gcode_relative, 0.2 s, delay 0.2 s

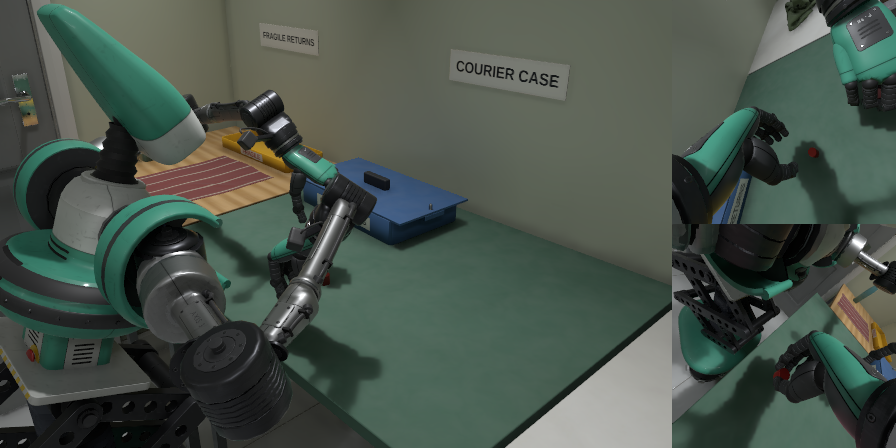R 288 -267 69, 1 0 -100, -25 97 -1, 11, tips 16 33 123, 22 56 125, 3 62 126, -12 53 122, -28 55 109. L 434 -152 133, 0 -1 -100, -50 87 -1, 44, tips 15 -18 124, 21 -77 126, 4 -76 126, -13 -77 122, -28 -79 110. Base. Camera -209 -970 601, 58 69 -42, 76 -65 -2

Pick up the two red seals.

T1 G91 G1 X9.2 Y-1.2 Z20.2 A0.1 B0.2 C-4.4 S0.3
T2 G91 G1 X0.1 Y-0.7 Z0.3 A0.0 B0.0 C0.0 S43.8
